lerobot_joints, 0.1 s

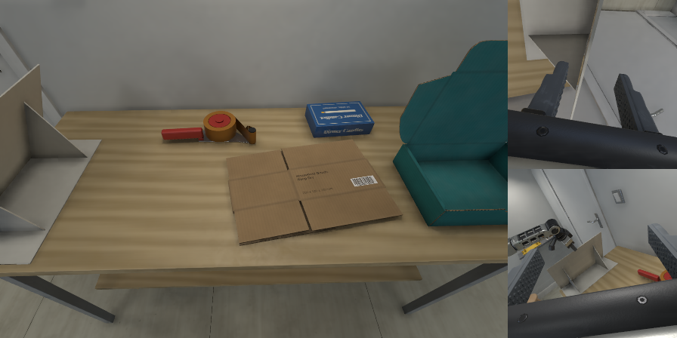R joints 78 88 -51 132 -41 21 -18, 388 -159 563, 53 84 3, 83 -52 -19, 110. L joints 113 65 -118 78 70 -76 13, 524 546 297, 26 45 -85, -2 89 46, 50. Torso joints 474. Base. Head 0 49. Camera 118 0 565, 66 0 -75, 0 -100 0
{"right_j1.pos": 77.6, "right_j2.pos": 87.6, "right_j3.pos": -51.1, "right_j4.pos": 131.8, "right_j5.pos": -41.0, "right_j6.pos": 20.7, "right_j7.pos": -18.0, "right_grip.pos": 100, "left_j1.pos": 112.9, "left_j2.pos": 65.1, "left_j3.pos": -117.7, "left_j4.pos": 78.2, "left_j5.pos": 70.2, "left_j6.pos": -76.0, "left_j7.pos": 13.1, "left_grip.pos": 45, "t1.pos": 474.1, "forward.pos": 0.0, "left.pos": 0.0, "turn_left.pos": 0.0, "pan.pos": 0.0, "tilt.pos": 48.6}

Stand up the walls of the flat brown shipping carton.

{"right_j1.pos": 78.4, "right_j2.pos": 87.7, "right_j3.pos": -52.2, "right_j4.pos": 131.8, "right_j5.pos": -40.7, "right_j6.pos": 20.6, "right_j7.pos": -18.4, "right_grip.pos": 100, "left_j1.pos": 112.9, "left_j2.pos": 65.1, "left_j3.pos": -117.7, "left_j4.pos": 78.2, "left_j5.pos": 70.2, "left_j6.pos": -75.9, "left_j7.pos": 13.1, "left_grip.pos": 45, "t1.pos": 474.6, "forward.pos": 0.0, "left.pos": 0.0, "turn_left.pos": 0.0, "pan.pos": 0.0, "tilt.pos": 48.6}
